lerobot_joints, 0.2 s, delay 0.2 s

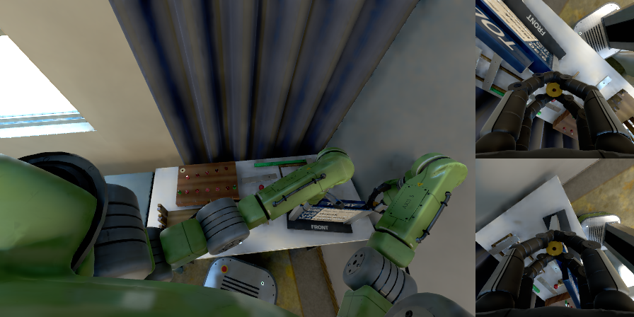R joints 25 -15 74 48 129 136 -70, 468 -377 231, 0 0 -100, -100 10 0, 0, tips 19 -5 146, 18 3 145, -18 4 146, -18 -3 145. L joints -45 -5 75 32 45 -127 60, 408 -134 232, 1 0 -100, -86 51 0, 0, tips 19 2 146, 18 -6 146, -18 -6 147, -18 6 147. Torso joints 841. Base. Camera 101 19 895, 52 17 -84, 31 -95 0
{"right_j1.pos": 24.7, "right_j2.pos": -14.5, "right_j3.pos": 73.9, "right_j4.pos": 47.7, "right_j5.pos": 129.2, "right_j6.pos": 135.7, "right_j7.pos": -70.1, "right_grip.pos": 0, "right_thumb_x.pos": 18.8, "right_thumb_y.pos": -4.5, "right_thumb_z.pos": 146.1, "right_index_x.pos": 18.4, "right_index_y.pos": 3.4, "right_index_z.pos": 144.7, "right_middle_x.pos": -18.4, "right_middle_y.pos": 3.7, "right_middle_z.pos": 145.7, "right_ring_x.pos": -18.4, "right_ring_y.pos": -3.0, "right_ring_z.pos": 145.4, "left_j1.pos": -45.4, "left_j2.pos": -4.9, "left_j3.pos": 74.8, "left_j4.pos": 32.2, "left_j5.pos": 45.0, "left_j6.pos": -127.3, "left_j7.pos": 60.0, "left_grip.pos": 0, "left_thumb_x.pos": 18.7, "left_thumb_y.pos": 2.0, "left_thumb_z.pos": 145.8, "left_index_x.pos": 18.4, "left_index_y.pos": -5.6, "left_index_z.pos": 146.2, "left_middle_x.pos": -18.4, "left_middle_y.pos": -5.5, "left_middle_z.pos": 146.9, "left_ring_x.pos": -18.4, "left_ring_y.pos": 5.7, "left_ring_z.pos": 147.1, "t1.pos": 841.1, "forward.pos": 0.0, "left.pos": 0.0, "turn_left.pos": 0.0}

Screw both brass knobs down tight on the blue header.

{"right_j1.pos": 24.8, "right_j2.pos": -11.0, "right_j3.pos": 65.1, "right_j4.pos": 56.3, "right_j5.pos": 124.3, "right_j6.pos": 142.3, "right_j7.pos": -24.5, "right_grip.pos": 0, "right_thumb_x.pos": 18.1, "right_thumb_y.pos": 4.4, "right_thumb_z.pos": 141.5, "right_index_x.pos": 18.4, "right_index_y.pos": -6.9, "right_index_z.pos": 139.4, "right_middle_x.pos": -18.4, "right_middle_y.pos": -10.1, "right_middle_z.pos": 138.8, "right_ring_x.pos": -18.4, "right_ring_y.pos": 9.1, "right_ring_z.pos": 139.6, "left_j1.pos": -45.4, "left_j2.pos": -3.3, "left_j3.pos": 68.9, "left_j4.pos": 39.1, "left_j5.pos": 48.0, "left_j6.pos": -131.6, "left_j7.pos": 12.0, "left_grip.pos": 0, "left_thumb_x.pos": 18.6, "left_thumb_y.pos": -7.1, "left_thumb_z.pos": 141.6, "left_index_x.pos": 18.4, "left_index_y.pos": 9.5, "left_index_z.pos": 139.1, "left_middle_x.pos": -18.4, "left_middle_y.pos": 11.4, "left_middle_z.pos": 138.9, "left_ring_x.pos": -18.4, "left_ring_y.pos": -11.4, "left_ring_z.pos": 139.1, "t1.pos": 841.1, "forward.pos": -0.1, "left.pos": 0.0, "turn_left.pos": 0.0}
